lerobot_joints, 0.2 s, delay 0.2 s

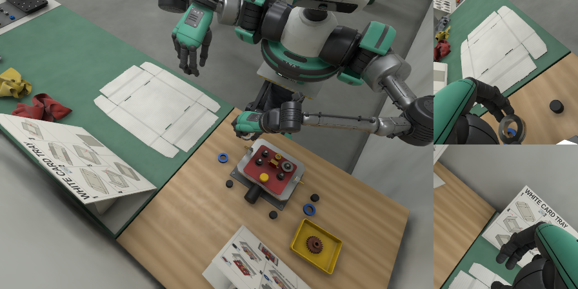R joints 119 52 -65 109 83 -104 55, 468 -179 359, 0 0 -100, 100 -1 0, 23, tips 15 28 124, 24 66 126, 6 66 125, -10 40 66, -21 39 60. L joints 110 38 -96 103 120 -57 -36, 443 -10 136, 0 0 -100, 8 100 0, 33, tips 15 -22 124, 24 -71 125, 6 -70 126, -10 -42 56, -22 -42 51. Torso joints 220. Base. Camera 842 97 766, -43 -24 -87, -53 85 3
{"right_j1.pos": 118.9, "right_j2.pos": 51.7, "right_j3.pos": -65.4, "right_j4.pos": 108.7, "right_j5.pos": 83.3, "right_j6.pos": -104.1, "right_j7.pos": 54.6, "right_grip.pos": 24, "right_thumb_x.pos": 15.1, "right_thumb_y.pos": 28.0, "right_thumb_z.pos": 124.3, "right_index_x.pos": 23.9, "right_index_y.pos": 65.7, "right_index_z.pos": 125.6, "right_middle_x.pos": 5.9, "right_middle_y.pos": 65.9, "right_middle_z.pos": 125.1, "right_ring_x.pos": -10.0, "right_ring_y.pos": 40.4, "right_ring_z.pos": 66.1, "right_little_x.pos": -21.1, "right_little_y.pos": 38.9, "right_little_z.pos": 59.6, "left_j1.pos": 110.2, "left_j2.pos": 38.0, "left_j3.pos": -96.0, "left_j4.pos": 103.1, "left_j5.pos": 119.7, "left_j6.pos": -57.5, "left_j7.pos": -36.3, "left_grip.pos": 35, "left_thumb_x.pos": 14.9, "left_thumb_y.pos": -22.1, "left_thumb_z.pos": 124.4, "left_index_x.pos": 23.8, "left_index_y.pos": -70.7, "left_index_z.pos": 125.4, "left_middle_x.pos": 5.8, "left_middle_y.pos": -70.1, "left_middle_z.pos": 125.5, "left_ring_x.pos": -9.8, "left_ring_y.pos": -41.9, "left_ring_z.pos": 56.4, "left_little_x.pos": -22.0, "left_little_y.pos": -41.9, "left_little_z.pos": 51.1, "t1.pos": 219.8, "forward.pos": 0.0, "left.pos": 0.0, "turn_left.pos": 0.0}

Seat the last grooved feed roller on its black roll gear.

{"right_j1.pos": 119.1, "right_j2.pos": 51.7, "right_j3.pos": -65.3, "right_j4.pos": 108.6, "right_j5.pos": 83.4, "right_j6.pos": -104.3, "right_j7.pos": 54.5, "right_grip.pos": 24, "right_thumb_x.pos": 15.3, "right_thumb_y.pos": 27.6, "right_thumb_z.pos": 124.3, "right_index_x.pos": 23.9, "right_index_y.pos": 66.4, "right_index_z.pos": 125.6, "right_middle_x.pos": 5.9, "right_middle_y.pos": 65.9, "right_middle_z.pos": 125.0, "right_ring_x.pos": -10.0, "right_ring_y.pos": 40.4, "right_ring_z.pos": 66.1, "right_little_x.pos": -21.3, "right_little_y.pos": 38.2, "right_little_z.pos": 59.2, "left_j1.pos": 109.7, "left_j2.pos": 49.9, "left_j3.pos": -95.6, "left_j4.pos": 105.2, "left_j5.pos": 122.7, "left_j6.pos": -63.5, "left_j7.pos": -46.0, "left_grip.pos": 19, "left_thumb_x.pos": 15.8, "left_thumb_y.pos": -33.7, "left_thumb_z.pos": 122.3, "left_index_x.pos": 23.0, "left_index_y.pos": -64.5, "left_index_z.pos": 124.3, "left_middle_x.pos": 5.8, "left_middle_y.pos": -64.0, "left_middle_z.pos": 123.5, "left_ring_x.pos": -9.8, "left_ring_y.pos": -42.3, "left_ring_z.pos": 55.8, "left_little_x.pos": -21.7, "left_little_y.pos": -42.1, "left_little_z.pos": 50.9, "t1.pos": 218.3, "forward.pos": 0.1, "left.pos": 0.0, "turn_left.pos": 0.0}
